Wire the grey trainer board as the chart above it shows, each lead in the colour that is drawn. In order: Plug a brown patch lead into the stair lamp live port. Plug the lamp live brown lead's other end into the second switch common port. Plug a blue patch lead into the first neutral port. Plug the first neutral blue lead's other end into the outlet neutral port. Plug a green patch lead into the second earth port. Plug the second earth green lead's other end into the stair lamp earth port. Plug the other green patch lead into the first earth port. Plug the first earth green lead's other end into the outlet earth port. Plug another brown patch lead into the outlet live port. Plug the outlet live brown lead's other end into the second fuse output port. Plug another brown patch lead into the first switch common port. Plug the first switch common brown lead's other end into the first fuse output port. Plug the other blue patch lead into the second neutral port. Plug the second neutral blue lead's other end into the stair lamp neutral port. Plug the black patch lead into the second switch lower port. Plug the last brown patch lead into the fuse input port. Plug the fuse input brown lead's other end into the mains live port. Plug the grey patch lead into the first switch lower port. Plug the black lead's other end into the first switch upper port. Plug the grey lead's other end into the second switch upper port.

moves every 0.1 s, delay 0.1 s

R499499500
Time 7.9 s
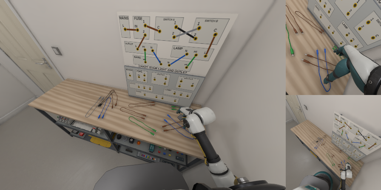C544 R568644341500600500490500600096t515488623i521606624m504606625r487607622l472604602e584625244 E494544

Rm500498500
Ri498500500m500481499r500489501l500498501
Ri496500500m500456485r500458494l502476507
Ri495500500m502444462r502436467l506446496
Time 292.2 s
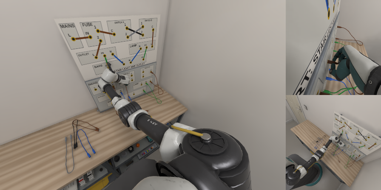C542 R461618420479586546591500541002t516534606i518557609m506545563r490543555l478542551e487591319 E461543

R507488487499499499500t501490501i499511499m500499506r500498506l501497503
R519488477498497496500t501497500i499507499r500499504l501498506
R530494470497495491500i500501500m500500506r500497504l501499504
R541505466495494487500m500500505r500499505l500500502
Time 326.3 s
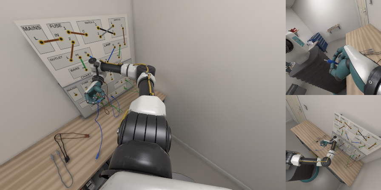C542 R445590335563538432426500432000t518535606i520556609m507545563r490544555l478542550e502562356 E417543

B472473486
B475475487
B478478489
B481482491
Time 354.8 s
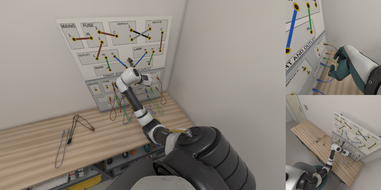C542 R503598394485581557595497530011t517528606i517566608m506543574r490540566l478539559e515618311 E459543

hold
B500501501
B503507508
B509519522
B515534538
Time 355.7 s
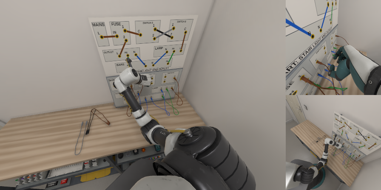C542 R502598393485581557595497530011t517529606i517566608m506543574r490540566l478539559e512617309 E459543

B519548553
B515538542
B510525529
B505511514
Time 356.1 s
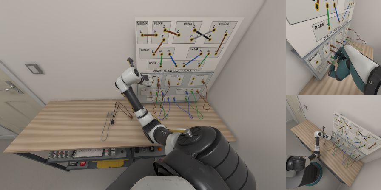C542 R505598394486581557595496529011t517528606i517566608m506543574r490540566l478539559e519618312 E459543

B506505510
B514509517
B524518530
B533527542
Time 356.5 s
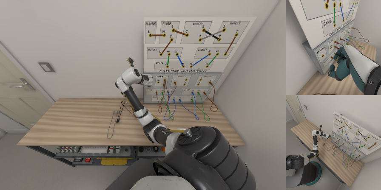C542 R503598395485580558595497530011t517528606i517566608m506543574r490540566l478539559e513618312 E459543

B539533551
B543536555
B542535555
B540533553
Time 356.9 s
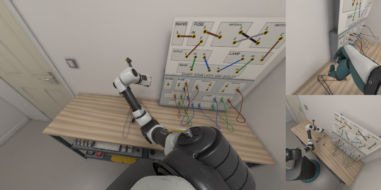C542 R502598394485581557595496530011t517528606i517566608m506543574r490540566l478539559e514617310 E459543

B535529547
B528523537
B518515524
B508507512
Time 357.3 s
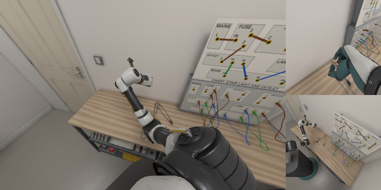C542 R505598394485581557595496530011t517528606i517566608m506543574r490540566l478539559e517618311 E459543

hold
hold
hold
hold
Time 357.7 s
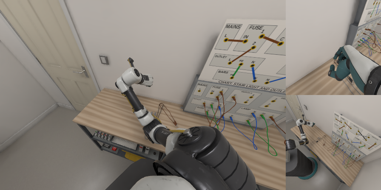C542 R505598394485580558595497529011t517528606i517566608m506543574r490540566l478539559e516618311 E459543

hold
hold
hold
hold
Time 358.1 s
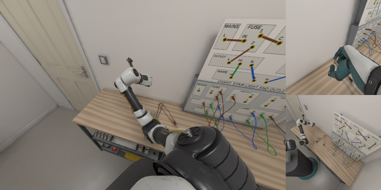C542 R503598394485581557595496530011t517528606i517566608m506543574r490540566l478539559e515617311 E459543

hold
R500498498 E493500
E471500
E439500
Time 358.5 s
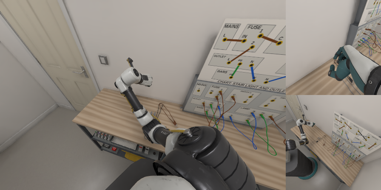C542 R503598394485581557595497530011t517528606i517566608m506543574r490540566l478539559e515618311 E459543

E405500
E382500
E375500
E387499
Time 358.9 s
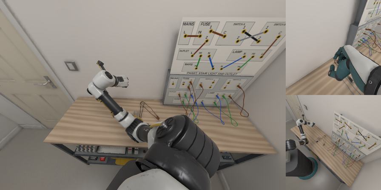C542 R451598386468581550581496558011t517528606i517566608m506543574r490540566l478539559e489617311 E441543

E417499
hold
hold
hold
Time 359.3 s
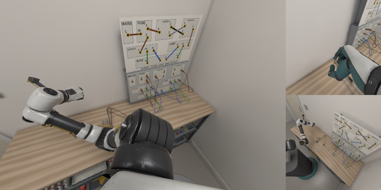C542 R395598354451581533552497586011t517528606i517566608m506543574r490540566l478539559e458618299 E417543

hold
R501498499
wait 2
R500503501501495498500t500502499i500498499
R500509503501490495500t501508497i502492497m500500498r500500498l501500499
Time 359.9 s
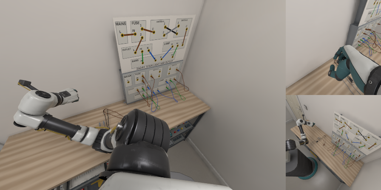C542 R392598351450581532550497587011t517528606i517566608m506543574r490540566l478539559e457618298 E416543

R500518505502482491500t500503499i500497499m500501500r500501500l501500500
R500522507503478489500t501510497i502491497m500500498r500500498l501500499
R501525506504474487500t500499501i500499501m500500501r500500501l500500501
R501525504504473487500t501506498i501493498m500500498r500500498l500500499
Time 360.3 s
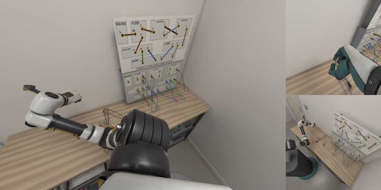C542 R391604353453585524531490595003t518534604i518560606m506544573r490541565l479539559e464620303 E416543

R501525503504472487500t499495503i498504503m500500501r500500501l500500501
R501526503504471487500t499496502i499504502m500500501r500500501
R501525503504471487500
R501526504504472487500
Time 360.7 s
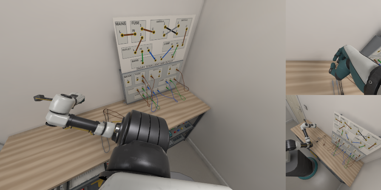C542 R392615355462591513493483598003t518534606i518560607m506543573r490540565l479539559e476622312 E416543

R502525504504472487500
R503526504504472488500
R504526503504471488500
R505526503503471488500
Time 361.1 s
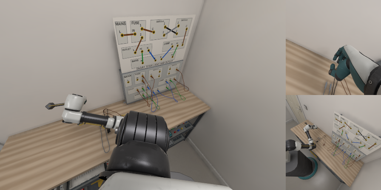C542 R393626356475597506455483588006t517532606i518562608m506543574r490540566l479539560e488619322 E416543

R506527503503471489500
R507527504503471490500
R509527504503471490500
R510526504503470491500
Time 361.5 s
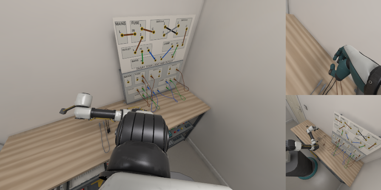C542 R395637358488599503424489564006t517532606i518562608m506543574r490540566l479539560e497613331 E416543

R512527504503470492500
R515528504502469493500
R517528504502469494500
R519528504502469495500
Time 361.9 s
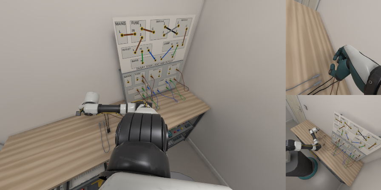C542 R400647359498600504404497529006t517532606i518562608m506543574r490540566l479539560e504606338 E416543

R520528503502470497500
R521527503502472498500
R523525503503473499500
R525524503504473500500
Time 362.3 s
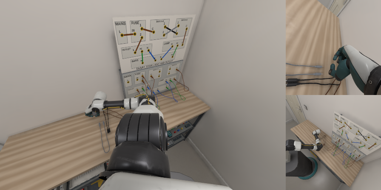C542 R407658361501600506400501490006t517532606i518562608m506543574r490540566l479539560e508599343 E416543

R526523501505474500500
R526522500505474501500
R526521500505475501500
R524520500505476503500
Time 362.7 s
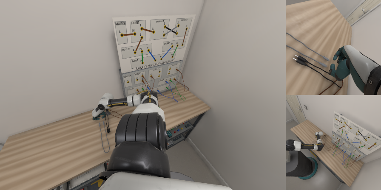C542 R417668362497599512410503457006t517532606i518562608m506543574r490540566l479539560e512595345 E416543

R522519500504478503500
R517517501503482504500
R511517501502487504500
R506516500500492503500
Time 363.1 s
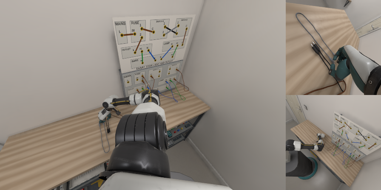C542 R425676363489598516425502434006t517532606i518562608m506543574r490540566l479539560e513593346 E416543

R502510499500496502500
hold
hold
hold
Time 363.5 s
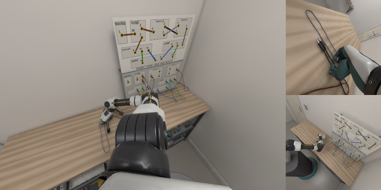C542 R426680364485598515430500429006t517532606i518562608m506543574r490540566l479539560e512596344 E416543

hold
hold
R499499499
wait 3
R499505498
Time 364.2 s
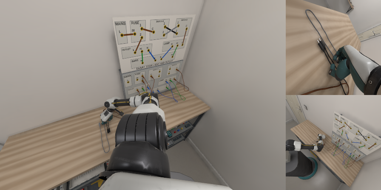C542 R426680364485598515430500429006t517532606i518562608m506543574r490540566l479539560e512597344 E416543

R498511497499499499500
R498513496
R498510497t500505500i500495500
R499507499
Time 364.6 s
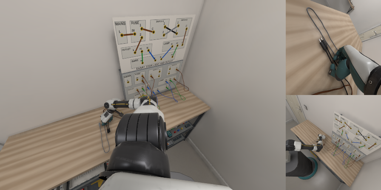C542 R425685363485598514431500428006t517532606i518562608m506543574r490540566l479539560e510601342 E416543

R500504499i500495500
Ri500500501
Rt500501500
Rt500501500
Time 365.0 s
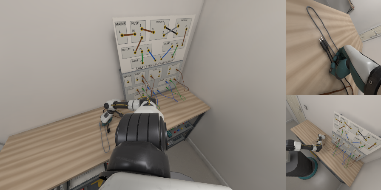C542 R425686363485598514431499428000t517537606i518558607m506543574r490540566l479539560e509603341 E416543

Rt500499499i500498500
R502500501t501502497i501494498m500500498r500500498l500500498
R502497501t501506496i502491496m500500497r500500497
R501492501t501507496i502491496m500500497l501500497
R500488499t500501502i500499502m500500502r500500502l500500502
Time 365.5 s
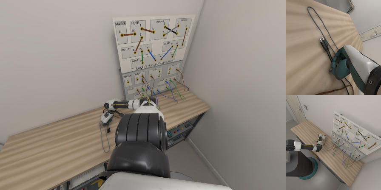C542 R426685363486598514431500428000t518540604i520553605m506543572r490540564l479539558e509602341 E416543

R500489498t499500503i499499503
Rt499501503
Rt500503501
Rt501503498i501497498r500500499l501500499
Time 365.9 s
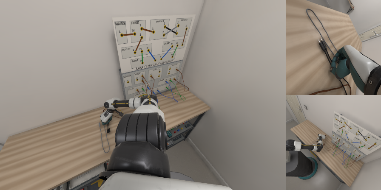C542 R426683363486598514431500428000t517540607i519553608m506543574r490540566l478539560e511600342 E416543

Rt501503497i501496497m500500499
Rt500498499i500501499
Rt500491501i499509500m500501500
Rt500488502i498513501m500500501r500500501l500500501
hold
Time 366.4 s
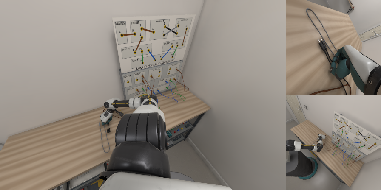C542 R426683363486598514431500428000t517536606i519557607m507544573r490540565l479539559e511600342 E416543

Rt500494500i499506500
Rt500498499
hold
R500495499
R500486499500500499500
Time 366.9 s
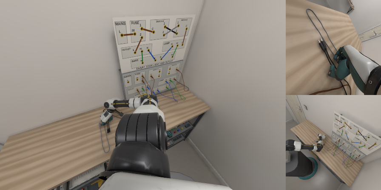C542 R426683363486598514431500428011t517529606i518565608m507543574r490540566l479539560e511600342 E416543

R501478496500500496500
R505477489500500490500
R510482481500501482500
R514488474501503476500
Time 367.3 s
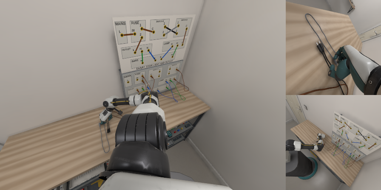C542 R426677362490599514431503428011t517528606i518565608m507543574r490540566l479539560e512594345 E416543

R516492472503505474500
R517494472504506474500
R517494474505506476500
R515496477505506479500
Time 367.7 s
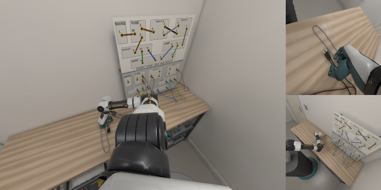C542 R434674352522596516432527432011t517528606i518565608m507543574r490540566l479539560e511599343 E416543

R513499482505505484500
R508507489503503490500
R504513495502502495500
R501518498
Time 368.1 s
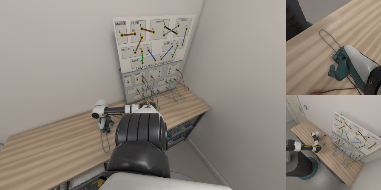C542 R439673346544588519436545438011t517528606i518565608m507543574r490540566l479539560e508608336 E416543

R500518499500500499500
R500515499
R500511499
R499505499
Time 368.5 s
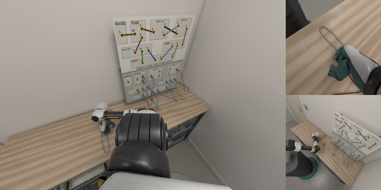C542 R440680346546587519436547439011t517528606i518565608m507543574r490540566l479539560e506614330 E416543

R501503500
R506502505
R511501509i499502501
R513500511
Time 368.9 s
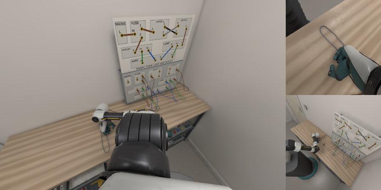C542 R440682346545587519436547439010t517528606i518564607m507543574r490540566l479539560e506614330 E416543

R513499511i499502501
R513499510
R514499510i500501501
R514499510
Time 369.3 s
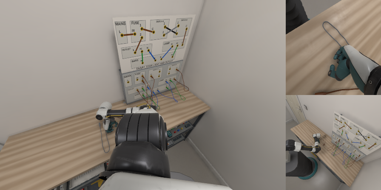C542 R445682350545587519436547439011t517528606i517566607m507543574r490540566l479539560e510610334 E416543

R514500511i500500501
R514500511
R512498510
R508492506
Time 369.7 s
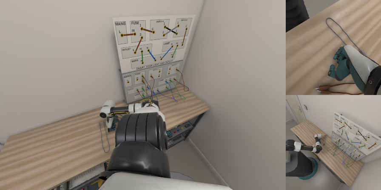C542 R450682354545587519436546439011t517528606i518566608m507543574r490540566l479539560e513604339 E416543

R504486503
R500480499
R499479498i500499499
R499485498
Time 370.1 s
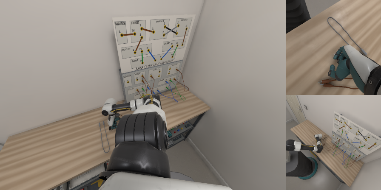C542 R452678356545587519436547439011t517528606i517566609m507543574r490540566l479539560e515598343 E416543

hold
hold
hold
R499497500502505500500t500501500i500499500
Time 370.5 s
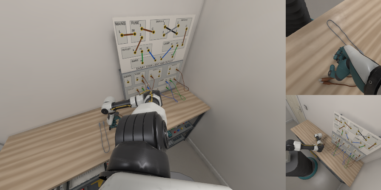C542 R452675356546587519436547439011t517528606i517566608m507543574r490540566l479539560e516594345 E416543

R497496501504511499500t500504499i501496499m500500499r500500499l500500499
R495494503506519499500t500502499i500498499m499500500
R492494504506524500500t500505498i501495498m500500498r500500498l500500498
R491493505507528501500t500499500i500499500m500501500r500500501l500499500
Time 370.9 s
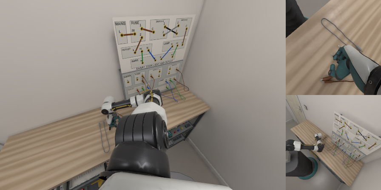C542 R451674356549586516428550453007t518531606i518563607m506543574r490540565l479539559e516593346 E416543

R491494506508529501500t500503499i500496499m500500498r500500499l500500499
R493496507508530502500t500498501i500502501m500500502r500500501l500500501
R494499508508530502500t500499501i500502501
R496501509508531503500
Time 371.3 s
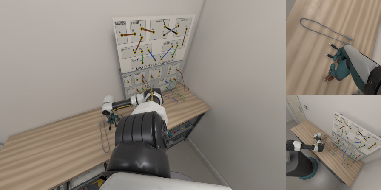C542 R448672359551586505415552488005t518532605i518562607m506543573r490540565l478539559e517591347 E416543

R497503510509530504500
R499503511509530504500
R499503512508530505500
R499503512508530505500
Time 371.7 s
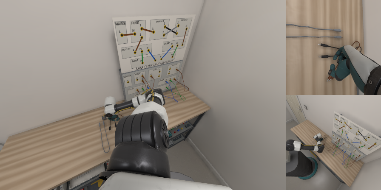C542 R447674363547588494416547527007t518531606i518563608m506543575r490540566l478539559e519591346 E416543

R500503512508530506500
R500502511507529506500
R501501510507530507500
R502501511507530508500
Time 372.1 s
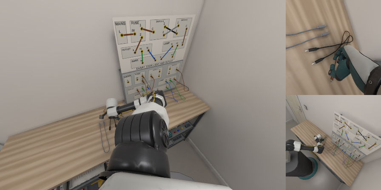C542 R446675367536592486430537561007t518531606i518563608m506543575r490540566l478539559e521593344 E416543

R503501511508530508500
R503500511508529508500
R503500510508529509500
R504500511508529510500
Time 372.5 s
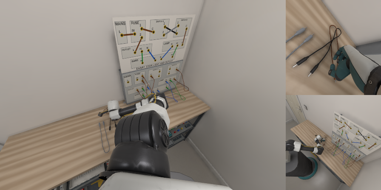C542 R447676371520597484456523587007t518531606i518563608m506543575r490540566l478539559e523596342 E416543

R505500511507529510500
R505500510507529510500
R505499510507528511500
R505499509507528511500
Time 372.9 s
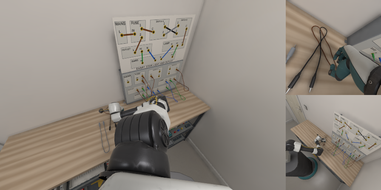C542 R448677376502599489489511599007t518531606i518563608m506543575r490540566l478539559e525599339 E416543

R505498509507528512500
R505498508507528512500
R506498508508527512500
R506499508507525511500
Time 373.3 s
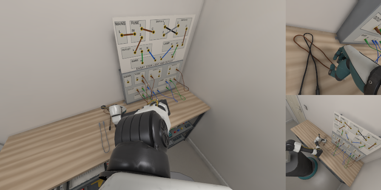C542 R449677380485599501524503597007t518531606i518563608m506543575r490540566l478539559e526603336 E416543

R505502506507522510500
R504507505505517508500
R502512502504512505500
R501510501502506503500
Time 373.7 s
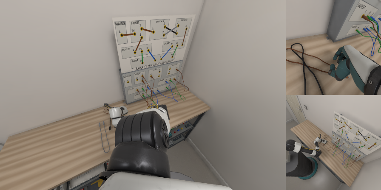C542 R451678383475596514549501587007t518531606i518563608m506543575r490540566l478539559e525608331 E416543

hold
hold
hold
R502505497501502499500
R504511495501503499500
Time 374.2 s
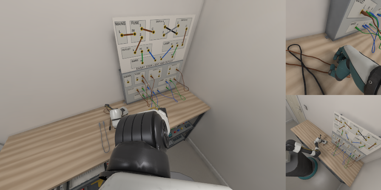C542 R451681384473595516552500585007t518531606i518563608m506543575r490540566l478539559e524611329 E416543

R503514495
R500510498500501500500t500505500i500495500
R500507499
R500504500i500495500
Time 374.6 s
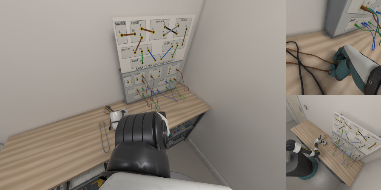C542 R453685383475595517554499584006t518532606i518563608m506543575r490540566l478539559e523615325 E416543

Ri501495500
Ri501495500
R499500499t500501500i501495500
Rt499502500i500495500
